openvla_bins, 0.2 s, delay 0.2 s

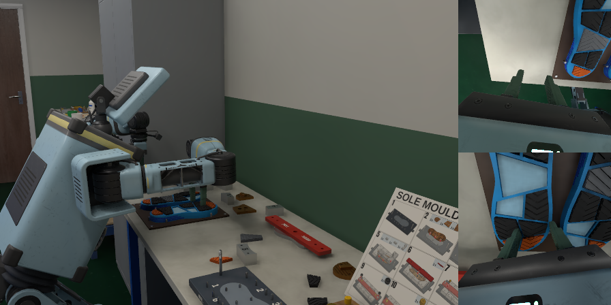R -121 186 1717, 0 98 21, -64 -17 75, 58. L -372 71 1869, 1 98 21, 29 20 -94, 44. Base. Camera 584, -1 -98 -21

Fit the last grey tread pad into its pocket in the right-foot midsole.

136 116 114 128 118 126 220 128 128 128 128 128 128 101 128 128 128
